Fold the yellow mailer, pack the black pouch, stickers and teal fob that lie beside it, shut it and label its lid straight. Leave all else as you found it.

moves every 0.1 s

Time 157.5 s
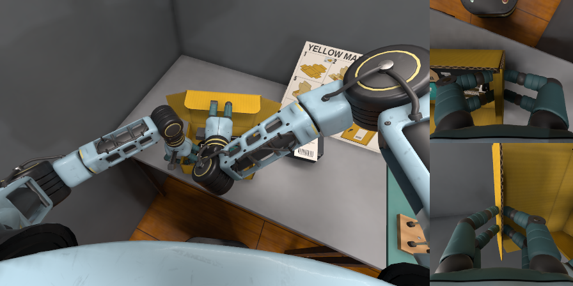C559 R504604341509522597498597478005t519488631i519509630m481510631r481488631e560548301 L473655327508600499401508510003t519508608i519489609m481489608r481509608e408595280 E506559

R501522499479500502500t500492499i500508500m500508500r500492499 Li500517486r500486488
R502522502480500502500t500493499m500506500r500493499
R502521505480500502500i500503500
R502510503477501502500i500500501m500499500
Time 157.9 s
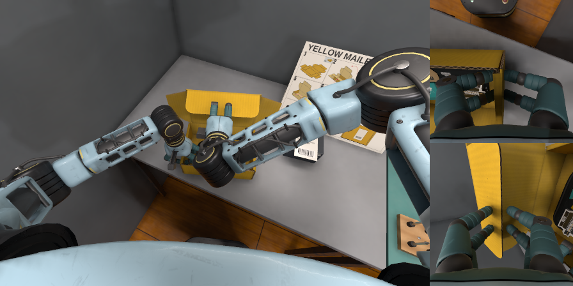C559 R504610341508542590496591458022t519478631i519516630m481517631r481479631e564548301 L473655327508600499401508510003t519508608i519489609m481489608r481509608e408595280 E506559

R501497499473501502500t500507499i500492498m500492498r500510498
R501485494469500503500
R501478492467500504500t500508499m500493498r500511498e525477495
R500475493466499504500t500506499i500494498m500493498r500510498
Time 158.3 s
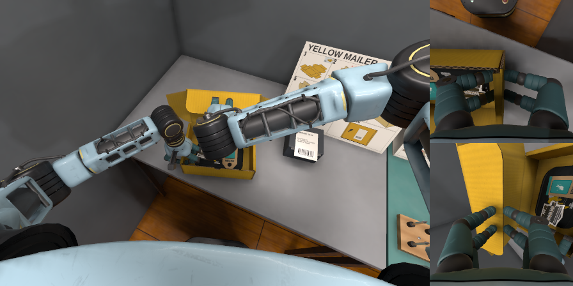C559 R504608340508568573493574433009t519485630i519510629m481510629r481485630e571544300 L473655327508600499401508510003t519508608i519489609m481489608r481509608e408595280 E506559

R500474494465500504500
R499475495466499504500t500503499m500496499
R499477496468500504500t500502499i500497499m500497499
R499483496477499503500t500495502i500512503m500511503r500493502
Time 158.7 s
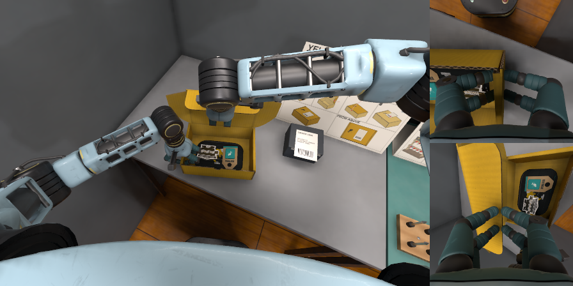C559 R504601338505589546491546412002t519489629i519507628m481507629r481489629e575540299 L473655327508600499401508510003t519508608i519489609m481489608r481509608e408595280 E506559

Ri500512503m500514503r500491503
Ri500510503m500512503r500490503
R500498499498500501500i500504501m500504501r500495502
Rt500498500i500501500r500499500
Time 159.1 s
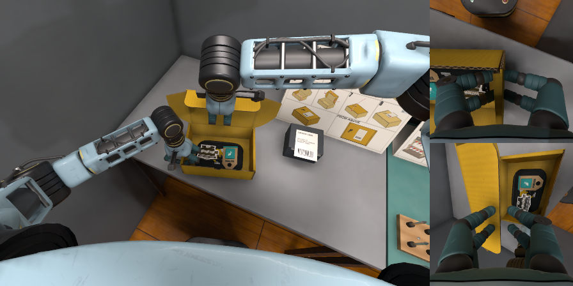C559 R504600337504592539491539408018t519483631i519518631m481519632r481480632e576540298 L473655327508600499401508510003t519508608i519489609m481489608r481509608e408595280 E506559

Rr500502499
R501500499500500500500m500499499
hold
R501494497499500500500t500489500i500509500m500509500r500492500 Lt500495496i500509493m500509493r500493495
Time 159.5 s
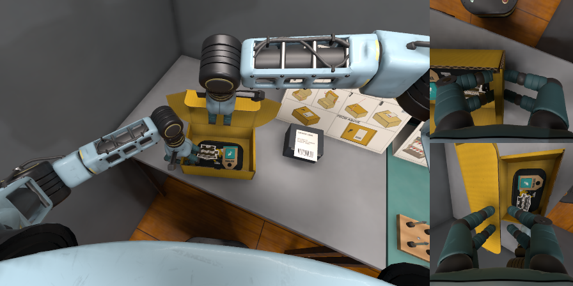C559 R504600338504592538491539408019t519482631i519518631m481518631r481482631e576540298 L473655327508600499401508510003t519508608i519489609m481489608r481509608e408595280 E506559

R500484495497500500500t500487500m500509500 Lt500501500i500501500m500501500r500501500
R500474495492500501500r500492500 Lt500502500i500498500m500498500r500502500
R500466497486500501500t500498500r500494500 Lt500504500i500496500m500496500r500504500
R505464499480500503500t500502500r500498500 L499491499t500510499i500489499m500489499r500510499
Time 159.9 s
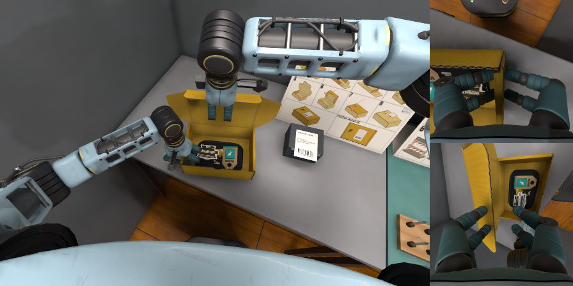C559 R504592336503595530490530405039t519471631i519526631m481526631r481473631e576538298 L473655327508600500401508510010t519512609i519486609m481486609r481512609e408595280 E506559

R512464502477500506500t500503500 L498477499t500514499i500486499m500486499r500514499
R527471506478501509500r500501500 L495459501500502499500t500510500i500492500m500491500r500510500
R545482510483502513500e537506489 L491444504501505497500m500497500
R561492513489503516500 L483437509502513493500t500500501r500501501
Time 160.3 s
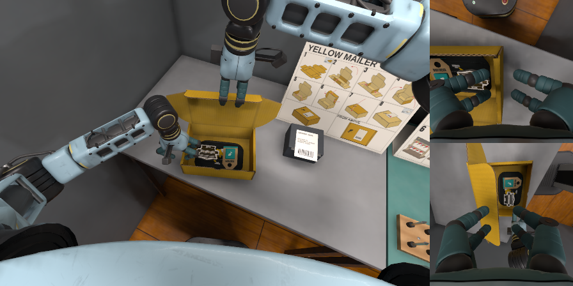C559 R512584338494599509488508401038t519473631i519527631m481527631r481473631e580538297 L471644328510599500401510513031t519524608i519476609m481476609r481523609e406593280 E506559

R570499514493504518500 L473435516504523488500
R571506515496504517500 L465437522505532484500
R568515516498502515500 L462437526506538482500
R560525517501499513500 L464439529508541482500
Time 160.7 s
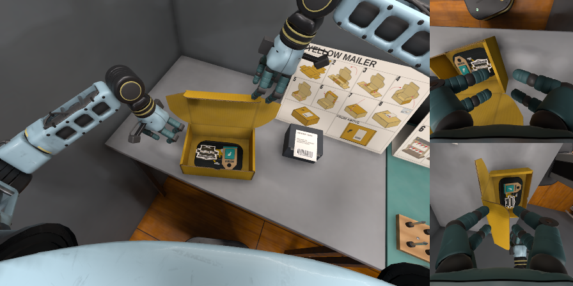C559 R532587343476597504484500401038t519473631i519527631m481527631r481473631e597544289 L461625334525597499413523544030t519523609i519476609m481477609r481523609e395583280 E506559

R553536517504496510500e531522476 L471440532510542485500
R545540515506495507500 L479441533513543488500
R537539513507495505500 L487442534515543491500
R527530509506496503500 L493447533516543493500
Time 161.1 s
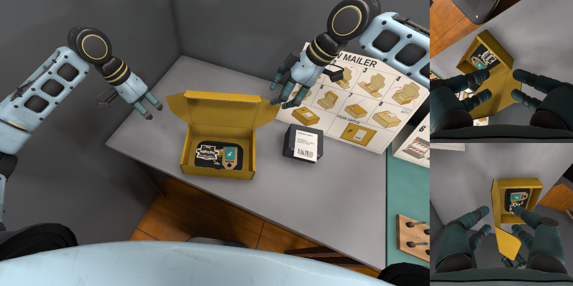C559 R545598348468594508489504401038t519473631i519527631m481527631r481473631e606550282 L455607344537593497445524580030t519523609i519476609m481477609r481523609e393576283 E506559

R517518505 L498454532517542494500
R508508502502499501500 L507471530518541497500
L518495526519540500500
L526516522519536503500
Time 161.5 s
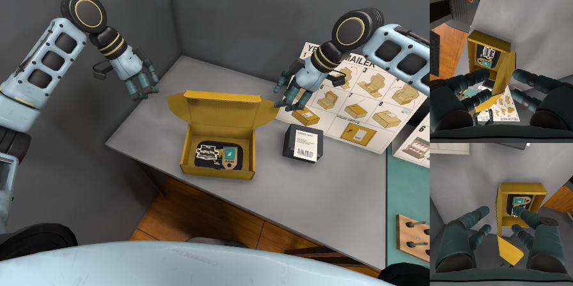C559 R548602350466594509490506401038t519473631i519527631m481527631r481473631e608553280 L457599354539592497485509598030t519523609i519476609m481477609r481523609e399573291 E506559

L530528517518531504500
L525526512515523504500
L517518506510514502500
L508510502
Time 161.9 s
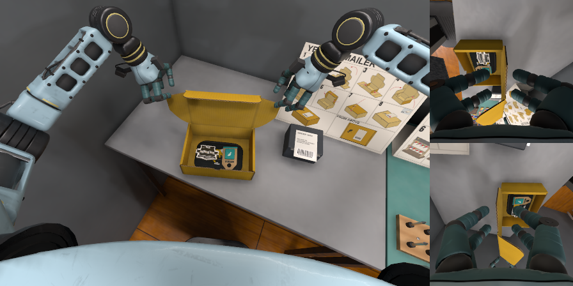C559 R548602349466594509490506401038t519473631i519527631m481527631r481473631e608553279 L464606358535594502509495599030t519523609i519476609m481477609r481523609e405575294 E506559

R499499498
hold
L500500499
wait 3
R499499499 L499499499
hold
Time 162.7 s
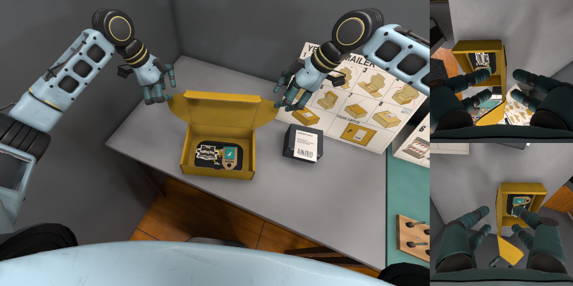C559 R548602349466594509490506401038t519473631i519527631m481527631r481473631e608553280 L464607358535594502510494599030t519523609i519476609m481477609r481523609e405576294 E506559

hold
R499500499
hold
L500499498
hold
Rt500505500i500495500m500495500r500505500 L500500498t500495500i500505500m500504501r500495500
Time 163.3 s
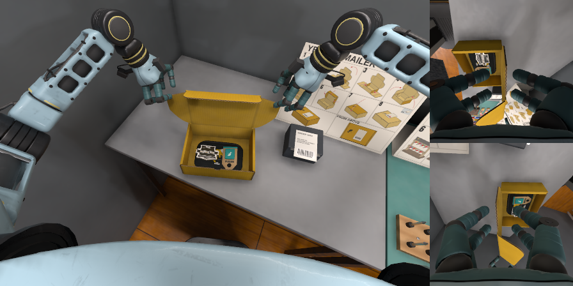C559 R548602350466594509490506401038t519473631i519527631m481527631r481473631e608553280 L464607358535594502510494599030t519523609i519476609m481477609r481523609e405575294 E506559

R497506500 L503506499
R494513502500499500500t500505500i500495500m500495500r500505500 L506513500t500495500i500505500m500505500r500495500
R491520503499499500500t500505500i500495500m500495500r500505500 L509520501499499500500t500495500i500505500m500505500r500495500
R489523505t500505500i500495500m500495500r500505500 L510523501t500495500i500505500m500505500r500495500
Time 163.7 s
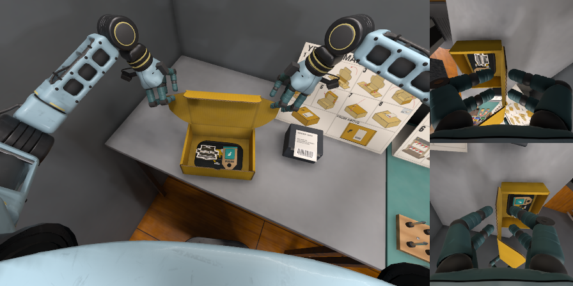C559 R547605350466594509491506401026t519479631i519521631m481521631r481479631e607554281 L465610359535594502510494599019t519517609i519482609m481482609r481518609e406577294 E506559

R489524505499499500500t500505500i500495500m500495500r500505500 L510524501t500495500i500505500m500505500r500495500
R490522504t500505500i500495500m500495500r500505500 L510522500499499500500t500495500i500505500m500505500r500495500
R492515502t500505500i500495500m500495500r500505500 L507516499t500501500i500505500m500505500r500495500
R496508500t500505500i500495500m500495500r500505500 L504508499i500505500m500505500r500495500
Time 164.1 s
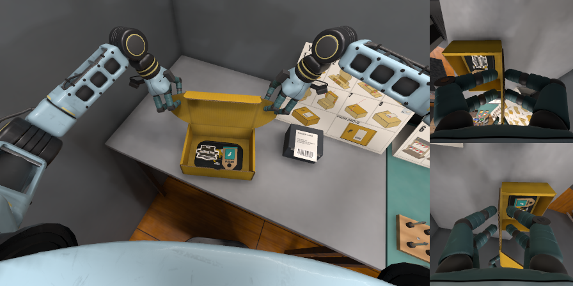C559 R543612352466594507492505400013t519486631i519515631m481515631r481485631e604557283 L468617359535594501509495600008t519513609i519488609m481488609r481512609e408579294 E506559

Rt500505500i500495500m500495500r500505500 Li500505500m500505500r500495500
Rt500505500i500495500m500495500r500505500 Li500505500m500505500r500501500
Rt500505500i500495500m500495500r500505500 Li500505500m500505500
R500499498500501500500t500505500i500495500m500495500r500505500 L500500498500498500500t500499499i500501499m500501499r500498499
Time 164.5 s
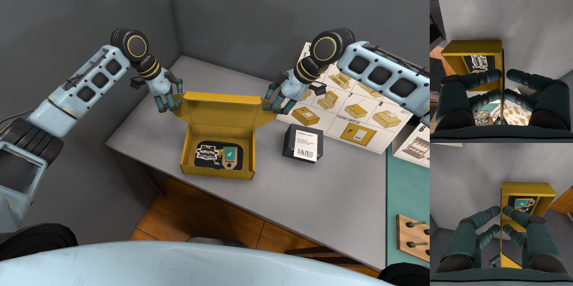C559 R543612352466594508491505400002t519492631i519509631m481509631r481490631e604557283 L469618359535594501509495600005t519515609i519494609m481493609r481511609e409579294 E506559

R499500496499509501500t500505500i500495500m500495500r500505500 L501500496499491500500t500497498i500502497m500503497r500494497
R498500493498517501500t500501499i500498499m500499499r500502499e506497495 L501500494499483499500t500495497i500504496m500505495r500491495
R496500490498525502500t500505497i500492496m500493496r500507496 L501499491498476499500t500495497i500505495m500506494r500491494
R496500488498529503500t500509495i500487493m500486493r500512493 L502499489497472498500t500497498i500504497m500506495
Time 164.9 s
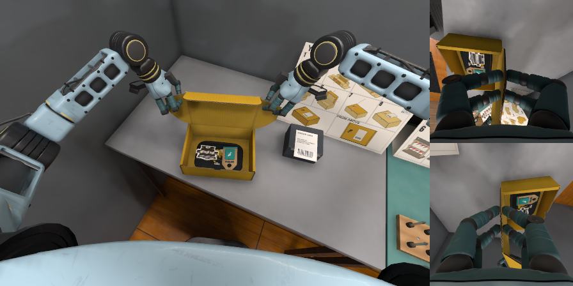C559 R543612350467594512474503403000t519492631i519507631m481508631r481493631e605557282 L469618358535593506491497600000t519511607i519496606m481493608r481508608e407580293 E506559

R495500488497531503500t500512494i500485492m500483491r500515492 L502499489496470498500t500498499
R495500488497531504500t500511495i500486493m500484492r500513494 L503500489496469497500r500493496
R493500489496531505500 L504500490495469496500i500502499
R492500490495531506500 L506500490494469495500
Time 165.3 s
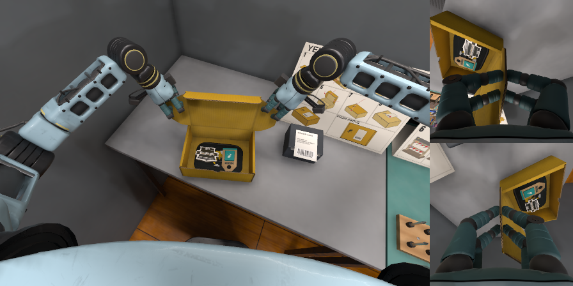C559 R541613347469593519445499417000t519493631i519507630m481508631r481494630e608556279 L469618355535593513460502592000t519511607i519496606m481493608r481507608e404582289 E506559

R491500490494531508500 L507500490493469494500r500494495
R491500491494531509500e504499496 L508500490493470493500
R491501491495531510500e504501495 L509500491493470492500
R490501491496530511500 L509500490493471491500
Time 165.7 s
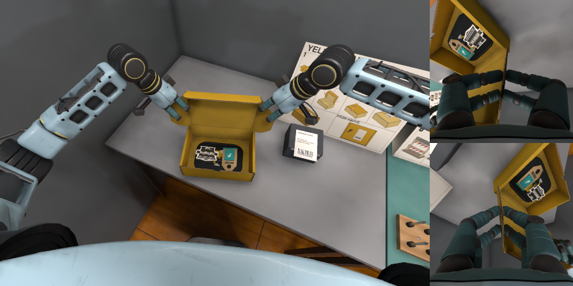C559 R539613345468592524421489439000t519493631i519507630m481508631r481494630e610556277 L472618353536591518434512574000t519511606i519496606m481493608r481507608e403585286 E506559

R489502490497529513500 L509501490495471489500
R489503489499529514500 L510501489497472487500
R488503488502528516500 L510502488499472485500
R488504488503528516500 L511502488500473484500
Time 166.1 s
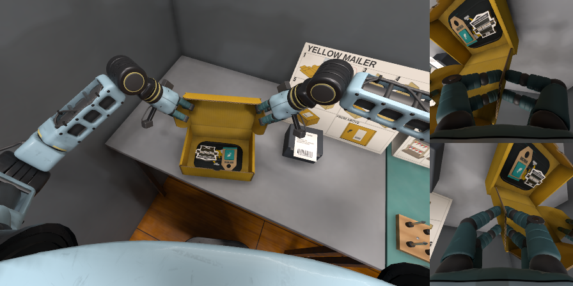C559 R536614342465587534409477465000t519493630i519507631m481508631r481494630e612558274 L474619350542587527417524551000t519511606i519495606m481493609r481507608e401588282 E506559

R488504490504528516500 L511502490501473484500
R488504492505527516500 L511502492501473484500t500499500m500508493r500493495
R488506490508525514500 L510505491505475485500
R489510486513522512500 L508508488511478486500
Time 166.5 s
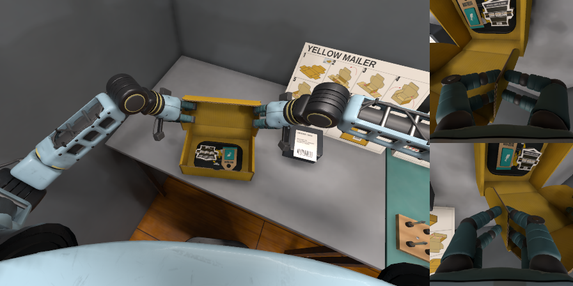C559 R532615340463579549407464489000t519494630i519508631m481509631r481494630e615562270 L477619348545579541411536528000t519511606i519494607m481492609r481508608e399592274 E506559

R491515480520515508500 L505513482518485489500
R493520475526508504500 L502517477525492491500
R495524472530503500500 L500520475529497494500
R495527472531501498500t500508497i500483492m500482491r500510496 L499522475531500495500
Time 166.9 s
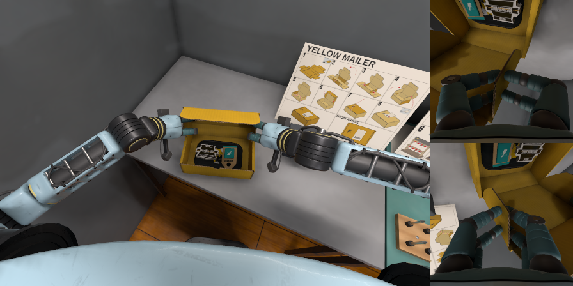C559 R531619335466565568408462490000t519494630i519509631m481510631r481495630e617570263 L478623344546565561411538526001t519511606i519494607m481492609r481508608e395596261 E506559

R496529473532500498500e497536470 L499523476531501496500
R496531474532500498500i500482491 L500525477532501496500t500499500i500505496m500509491r500493496
R497533476532500497500 L500526478532501496500
R497535478532500497500 L500528479532500497500
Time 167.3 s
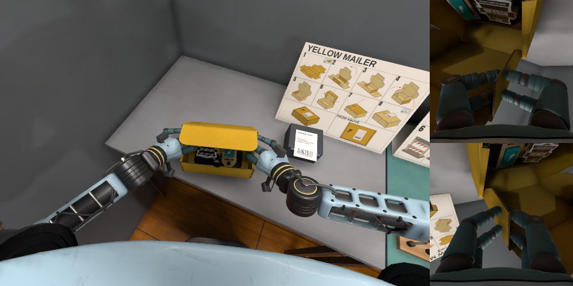C559 R530628327469537588407471479000t519494630i519509631m481510631r481495630e616581254 L478629337549536580413530539001t519512607i519494608m481492609r481508608e398600240 E506559

R497535481531499497500 L499530481531500498500
R497533483528499497500 L499530482528500498500
R496524487520498498500 L499523486520500499500
R497514491 L500515490
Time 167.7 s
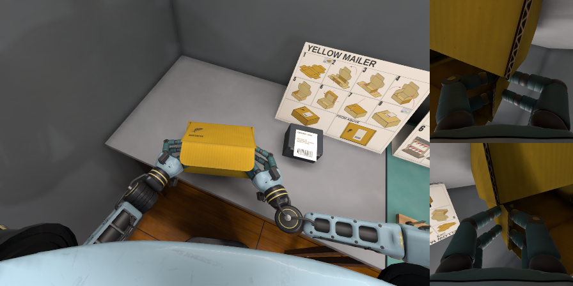C559 R530636323469512594406480471000t519494630i519508631m481509631r481495630e610591250 L477637333549512586413520546001t519512607i519494608m481492609r481508608e417607220 E506559

R498506495505499500500
Lt500499501m500510490r500493497
hold
Ri500483491m500481490r500510495
Rt500506498i500487494m500486493r500508497 L501499499500501501500i500504497m500508492r500495497
